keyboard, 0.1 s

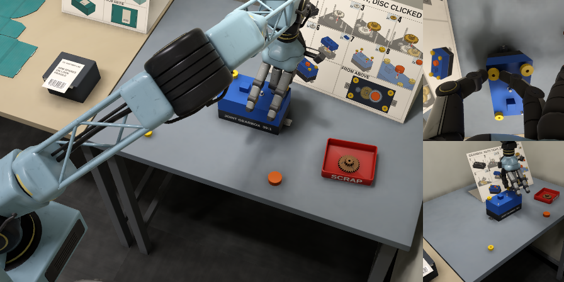R 118 1172 1045, 0 100 0, -54 0 -84, 19, tips 0 -22 175, 30 124 158, 0 20 177, -30 126 155. Base. Camera 1291, -5 80 59, 100 6 0

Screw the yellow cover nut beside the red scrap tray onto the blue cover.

> e9 x15
